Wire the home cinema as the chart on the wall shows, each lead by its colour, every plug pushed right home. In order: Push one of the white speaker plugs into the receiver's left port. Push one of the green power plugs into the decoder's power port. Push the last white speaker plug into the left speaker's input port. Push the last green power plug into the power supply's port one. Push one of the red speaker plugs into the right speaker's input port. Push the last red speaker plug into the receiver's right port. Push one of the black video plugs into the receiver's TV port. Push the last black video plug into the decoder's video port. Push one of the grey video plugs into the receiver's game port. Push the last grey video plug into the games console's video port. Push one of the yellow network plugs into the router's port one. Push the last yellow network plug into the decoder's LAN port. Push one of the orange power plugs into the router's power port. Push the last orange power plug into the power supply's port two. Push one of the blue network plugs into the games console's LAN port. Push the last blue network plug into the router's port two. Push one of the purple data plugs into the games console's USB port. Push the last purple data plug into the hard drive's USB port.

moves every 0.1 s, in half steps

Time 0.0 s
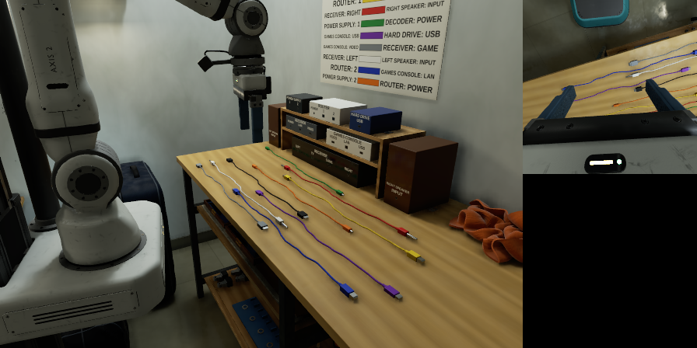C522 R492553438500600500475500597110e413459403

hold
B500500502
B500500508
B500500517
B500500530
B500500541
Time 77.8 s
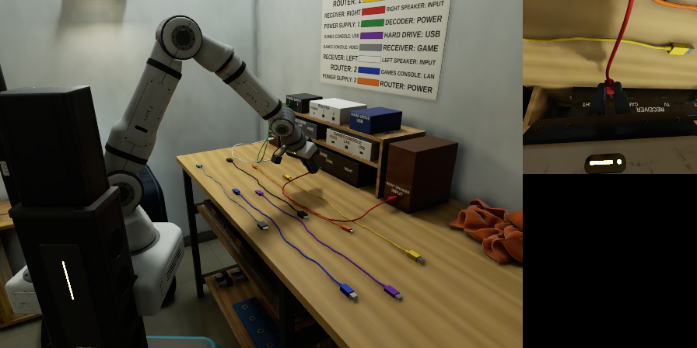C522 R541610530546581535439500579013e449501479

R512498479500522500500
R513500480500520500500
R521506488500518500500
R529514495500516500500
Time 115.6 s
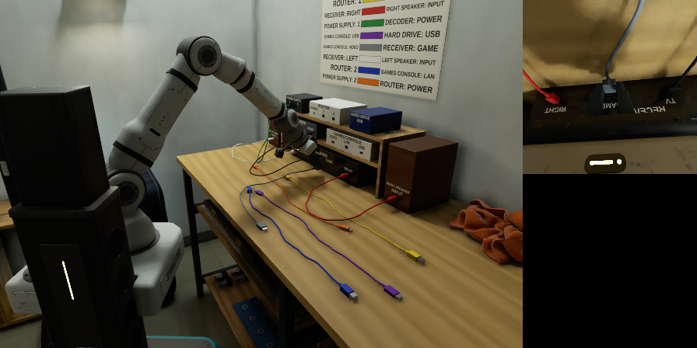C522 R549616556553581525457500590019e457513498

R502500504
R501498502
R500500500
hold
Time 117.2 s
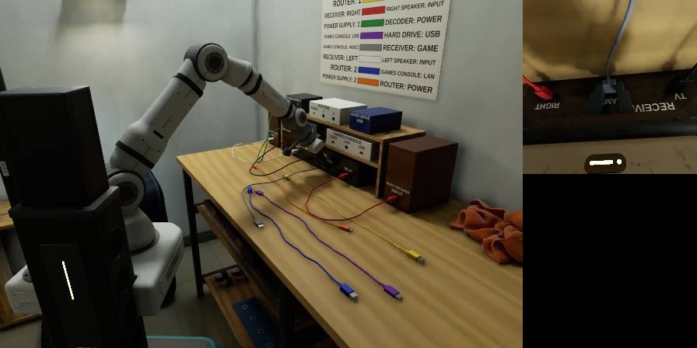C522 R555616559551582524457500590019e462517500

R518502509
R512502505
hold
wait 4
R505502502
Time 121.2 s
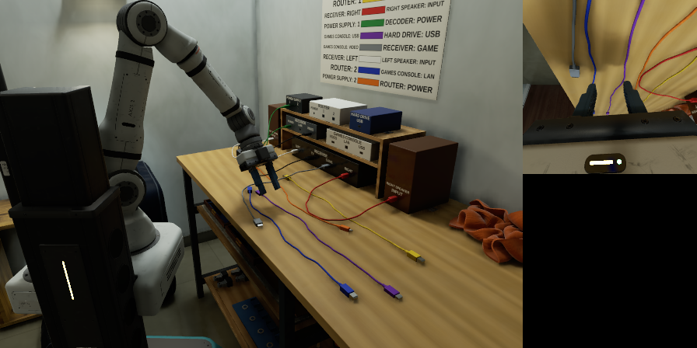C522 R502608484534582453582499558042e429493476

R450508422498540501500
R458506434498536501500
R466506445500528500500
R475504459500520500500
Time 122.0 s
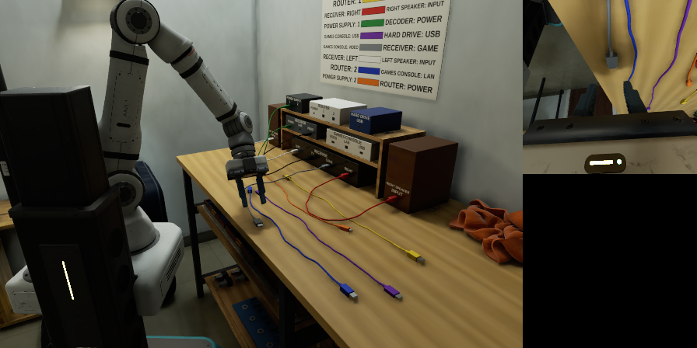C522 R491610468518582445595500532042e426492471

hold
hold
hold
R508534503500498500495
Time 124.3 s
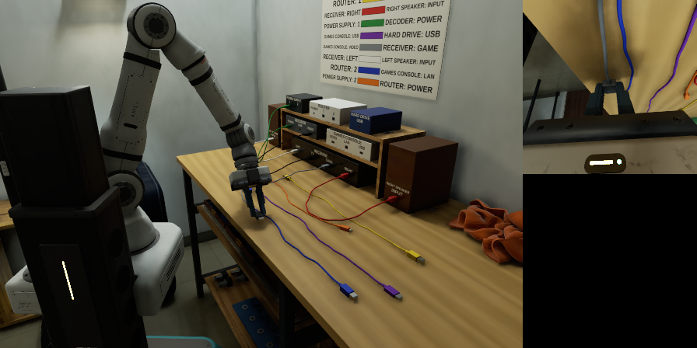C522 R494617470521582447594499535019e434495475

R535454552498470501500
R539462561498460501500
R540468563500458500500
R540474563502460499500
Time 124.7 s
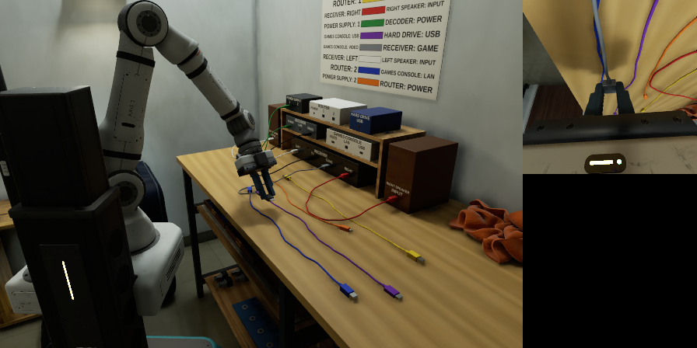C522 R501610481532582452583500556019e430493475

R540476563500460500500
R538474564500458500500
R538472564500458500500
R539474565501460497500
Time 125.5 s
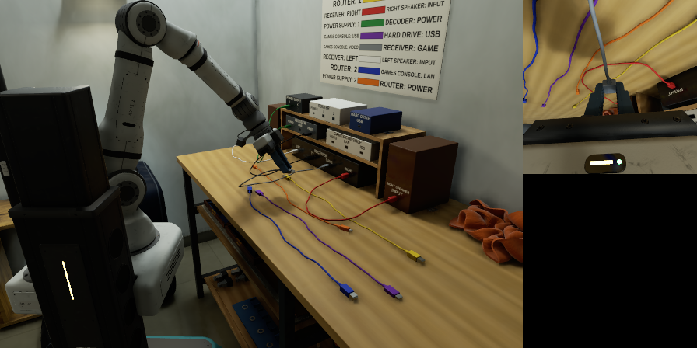C522 R518599509554581479535501594019e428493477

R537474566502460499500
R536472565502460499500
R535472565500460500500
R535472565499458498500
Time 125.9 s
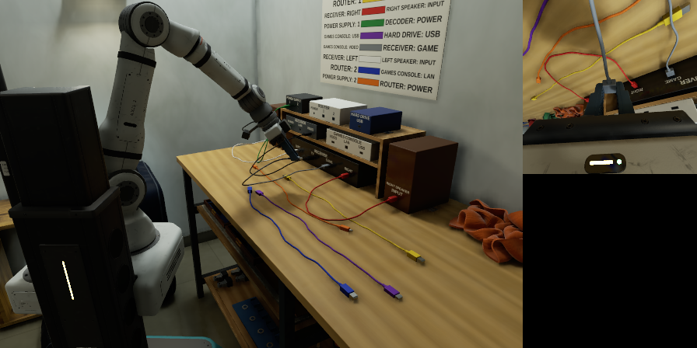C522 R524595521558582494511500599019e429494478

R535474565501458497500
R535474565502458499500
R535474565500460500500
R536474567500460500500
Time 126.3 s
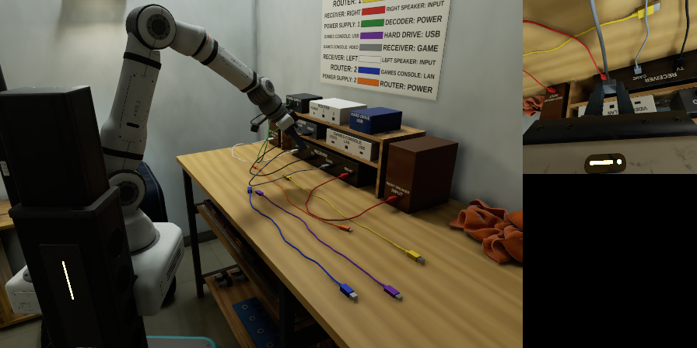C522 R531589534557581510482500598019e433495480

R540480567502460499500
R552496564502466499500
R563512560499474498500
R562526548499484498500
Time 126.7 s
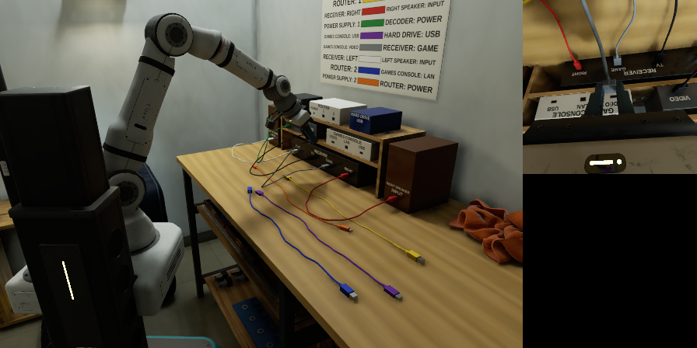C522 R543589549553581524458501591019e442500485

R551528531
R537518515
R525508510
R514504506
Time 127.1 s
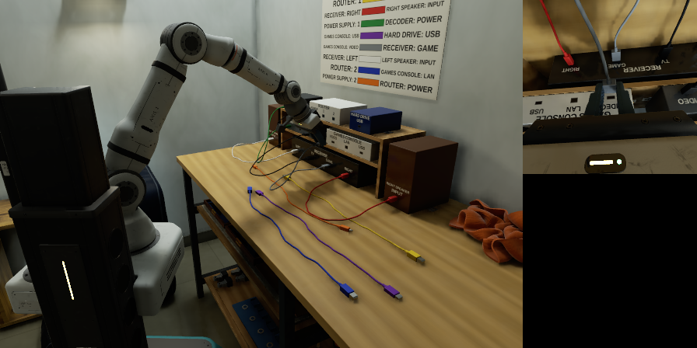C522 R550593552553581525456500590019e449505490

R506500504
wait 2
R500500500
hold
R503500501
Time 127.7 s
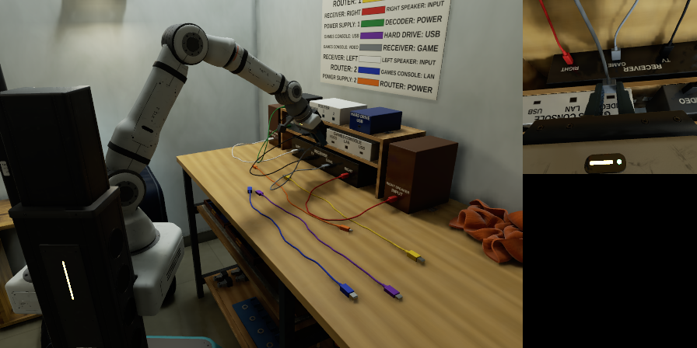C522 R551593552553581525456500590019e450505490

R512500505499500503500
R522500509
R526500512499500503500
R523498511
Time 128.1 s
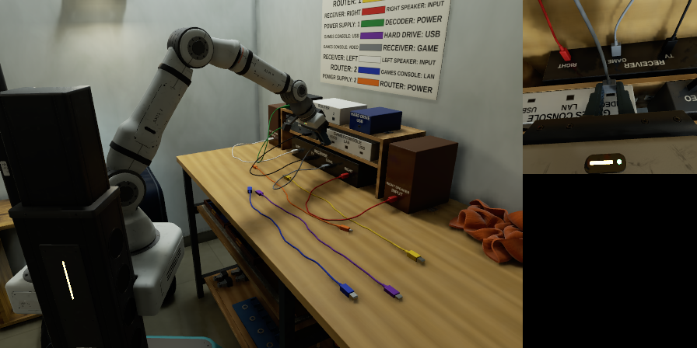C522 R555593554552582525456500590019e453507492

R521498510
R520498508
hold
hold
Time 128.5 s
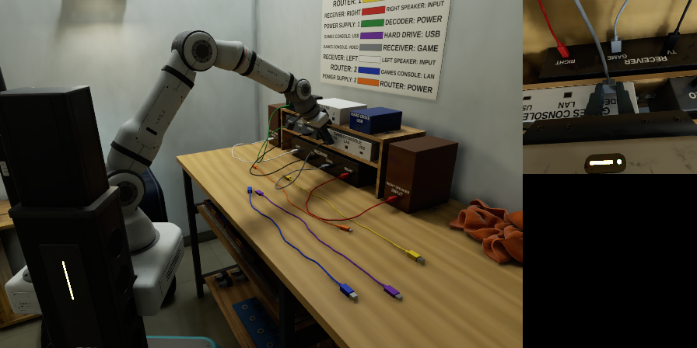C522 R557593555551583524456500590019e455510493

R509500505
hold
hold
R514500506
R518502509
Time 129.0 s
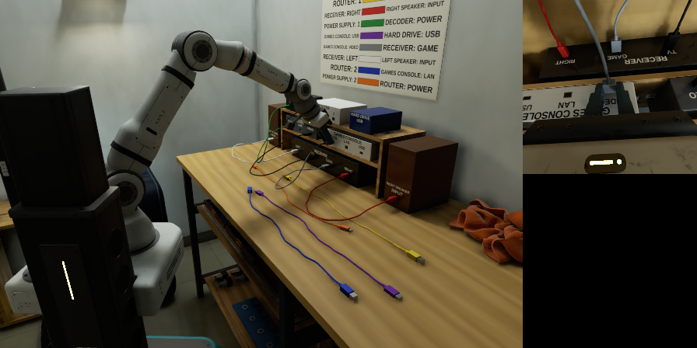C522 R557593555551583524456500590019e456510493

R518502509
hold
hold
R504502503
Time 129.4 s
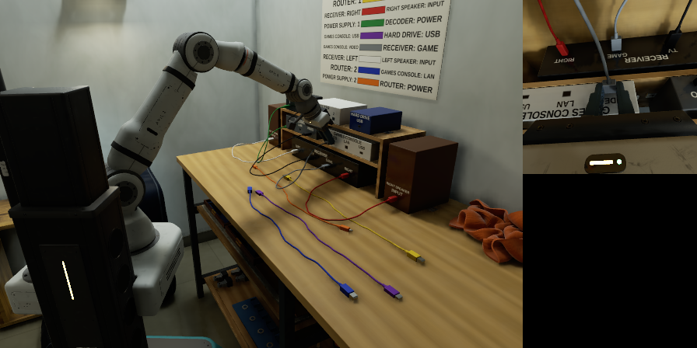C522 R558593556551583524456500590019e456510494

R497502499
hold
hold
R497500499498500501515
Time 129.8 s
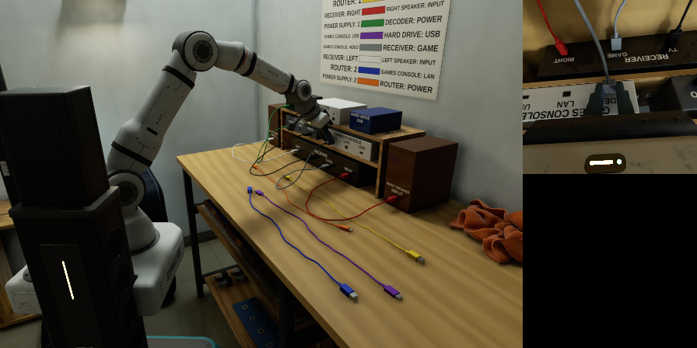C522 R558593556552582525456500590019e456510493

R500500500
hold
R500500500
hold
hold
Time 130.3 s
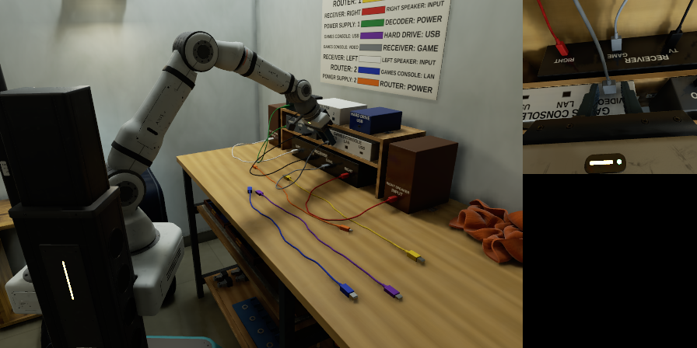C522 R558593556552582524456501590034e456510493

hold
R486480494
R471458487500496500500
R454444480502484499500
R443446475500472500500
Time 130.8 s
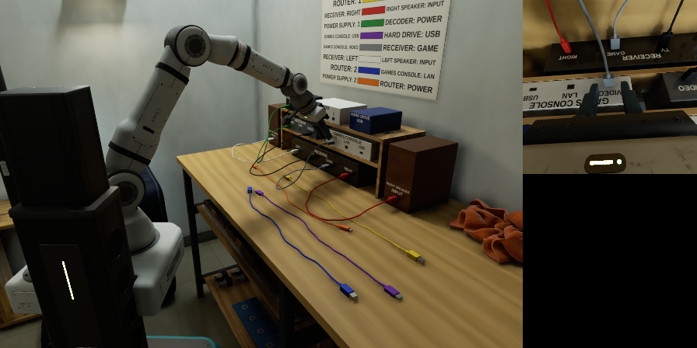C522 R554587554551582526454501589034e450505490

R437452476500464500500
R433458477500460500500
R430474481501460502500
R425486484499460503466
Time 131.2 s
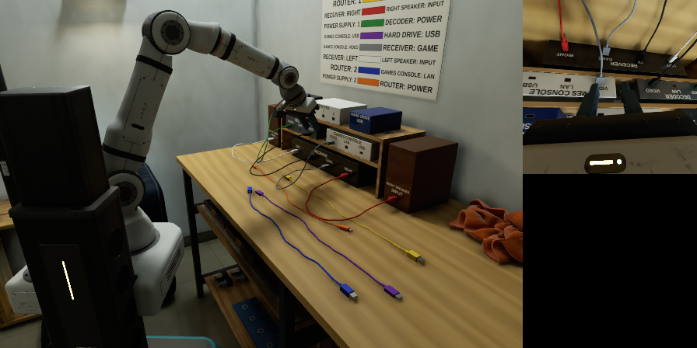C522 R540578549542582540431500572034e440498480

R420496484498460501500
R419500484500460500500
R419500484500460500500
R419500484500460500500
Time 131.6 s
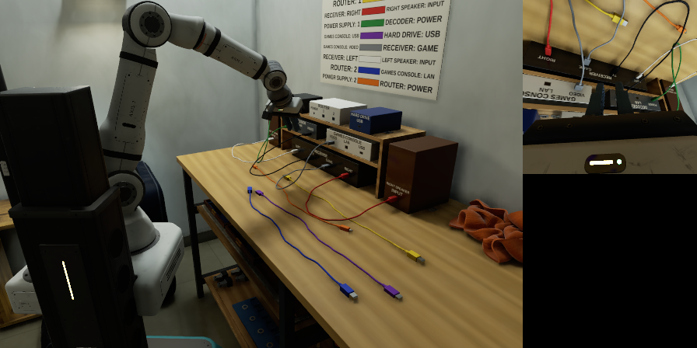C522 R523577546529582550414500551012e431493474

R421502485498460501500
R424506486498460501500
R431516487500460500500
R438526488500460500500
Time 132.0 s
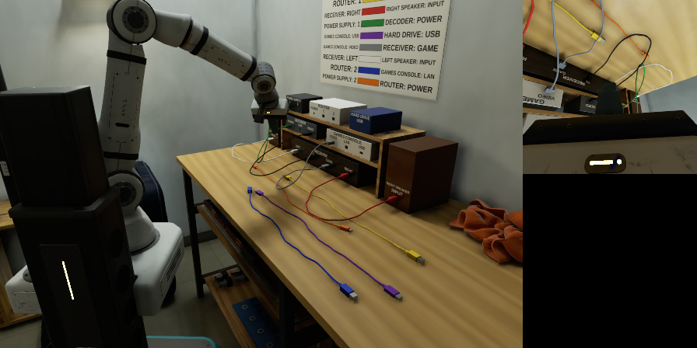C522 R508579543515582556403501525000e425491470

R448540490499460503500
R456550493499458503500
R466562495500460500500
R472570494500460500500
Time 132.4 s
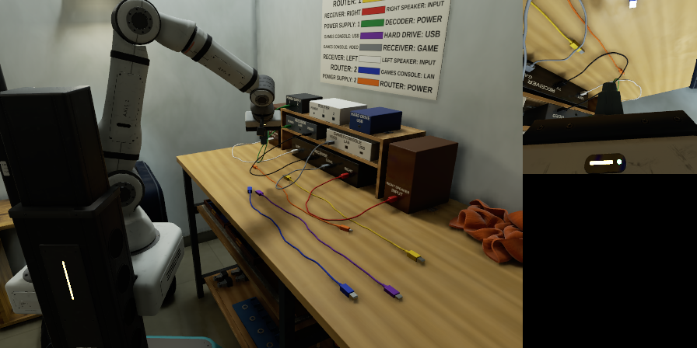C522 R498588541498582557400500496000e428492471

R478574495500460500500
R482576495500460500500
R486578498500460500500
R495576503500462500500
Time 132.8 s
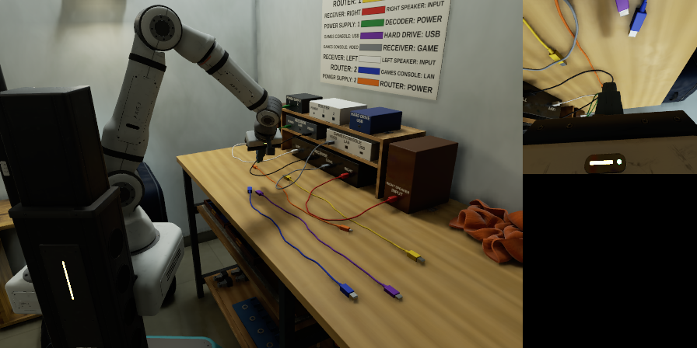C522 R494602541484582555404500472000e440497476

R525566514498468501500
R554552527500478500500
R574534537500488500500
R579518539
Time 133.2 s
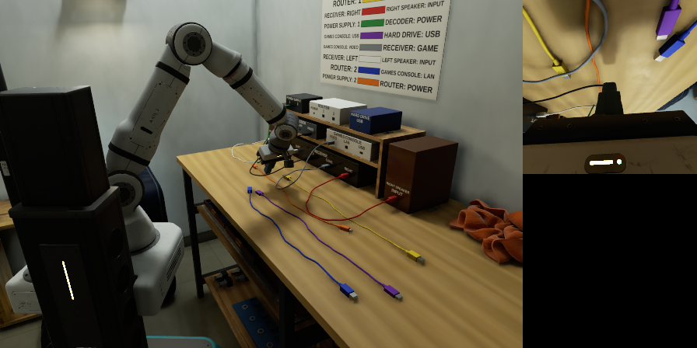C522 R501615544473582551412500453000e455506484

R573508535
R559506529
R544504521
R530502516
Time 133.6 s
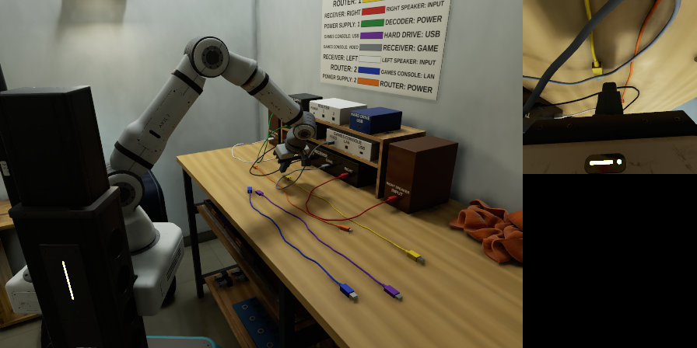C522 R515617551472582550412500452000e464514488

R518500509
R511500504
R504500500
hold
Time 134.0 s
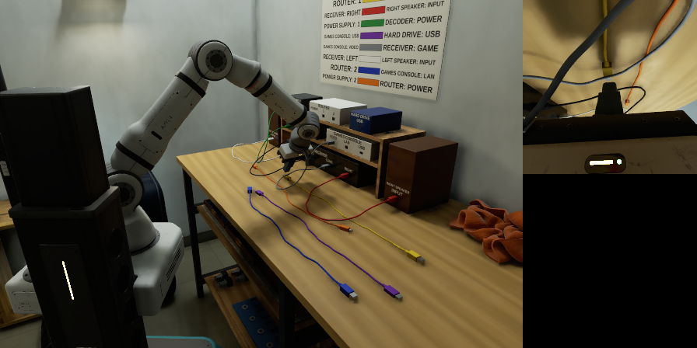C522 R518617553473582551412500452000e466515489

hold
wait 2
R492504520500504500500
R486508534500506500516
R487510529
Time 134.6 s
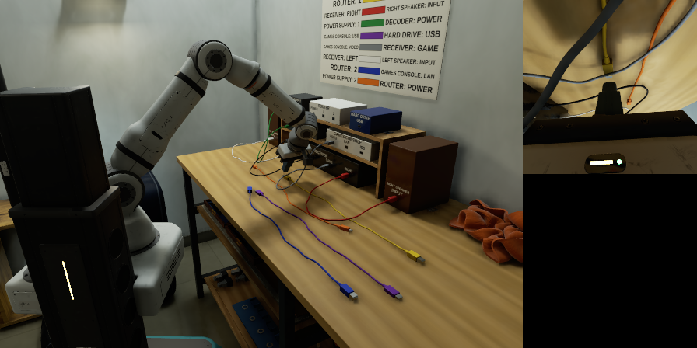C522 R517618556474582551411500454000e465515491

R496510511500502500527
R500514500
R499518498
R504520489
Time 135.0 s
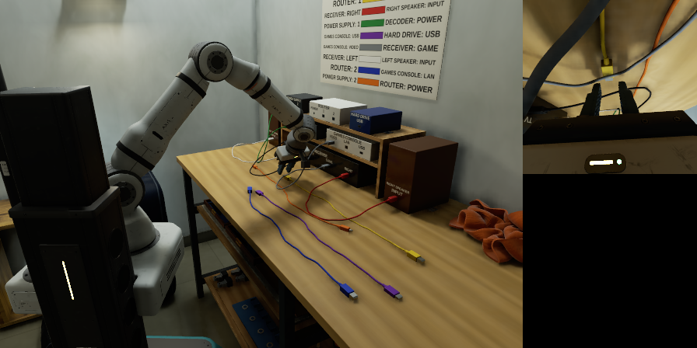C522 R516621557474582551411500455027e465516492

R512520479
R514514473
R514506475
R511500481
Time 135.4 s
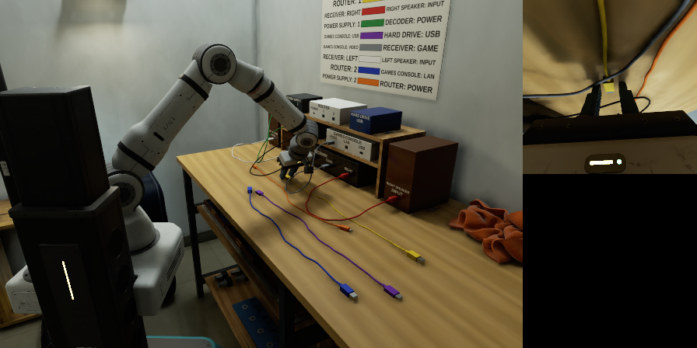C522 R519623553474582551411500455027e468518490

R507500488
hold
hold
R500498500500500500473
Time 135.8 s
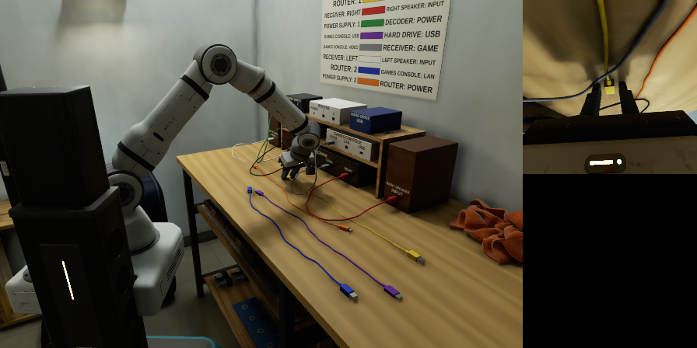C522 R519624551474582551411500455027e468518490

hold
hold
R500500500
hold
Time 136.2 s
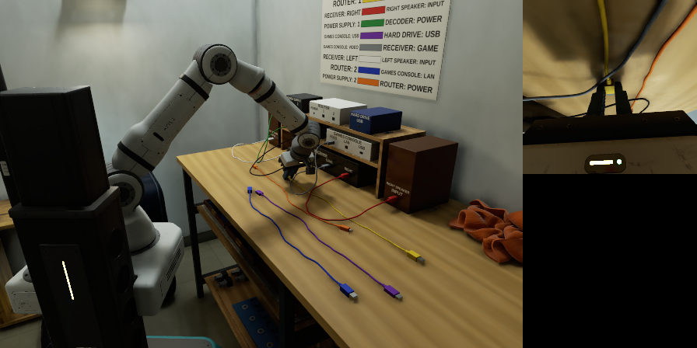C522 R519623551474582551411500455014e468518489

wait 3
R478478511
R457456521500502500500
R437442518500508500500
R428446504500516500500
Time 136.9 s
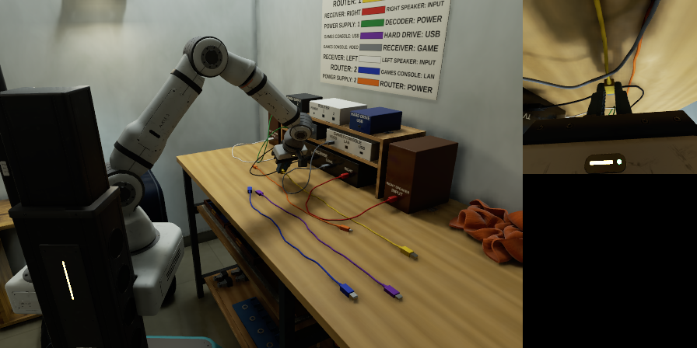C522 R512616554476582552410500457014e461512489

R422452483500528500500
R419458467500536500500
R419462458501540502500
R419464458501540502500
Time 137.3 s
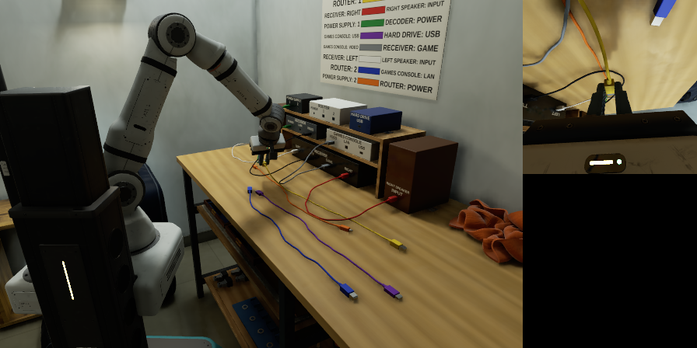C522 R498608550487582556403501476014e442498480

R419464458498540501500
R424464459498540501500
R443462466500540500500
R464460478500540500500
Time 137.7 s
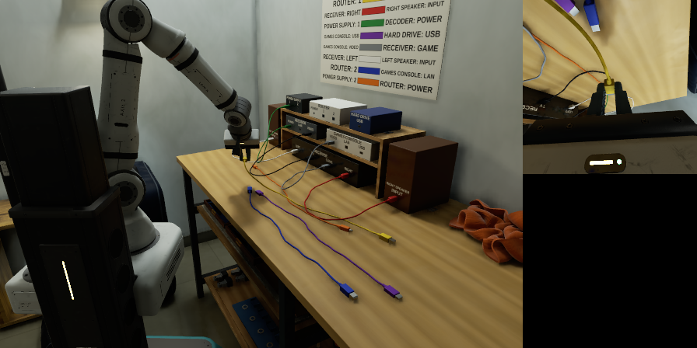C522 R481600541505582558400500508014e420490469

R495456494500540500500
R521454507500540500500
R550452520501540502500
R568452529501538502500
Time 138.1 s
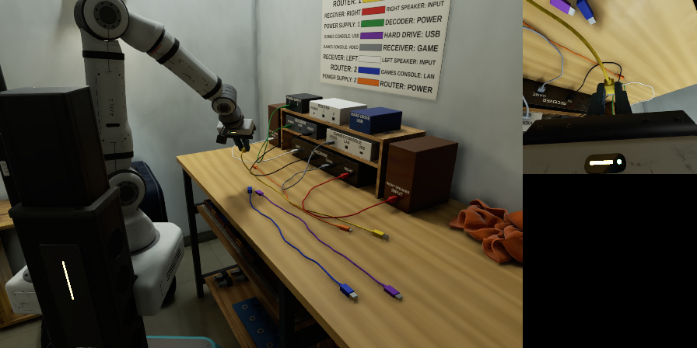C522 R484591541521582554407500536014e411489464

R565458528500532500500
R554468523500526500500
R545472518502522499500
R545474518500522500500
